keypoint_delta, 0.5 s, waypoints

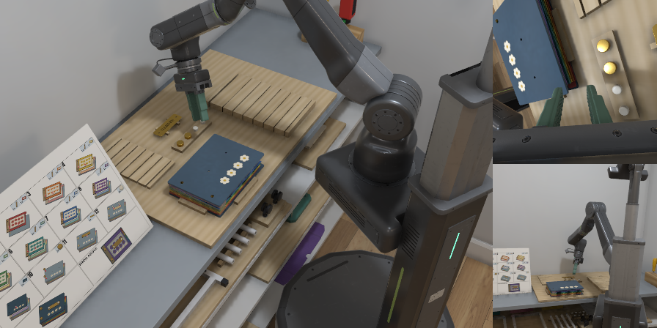R -129 1061 1285, 19 85 -49, -58 50 64, 31. Base. Camera 1961, 0 69 72, 100 1 0

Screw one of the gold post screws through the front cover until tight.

R485518443471560621445511610 B500500500
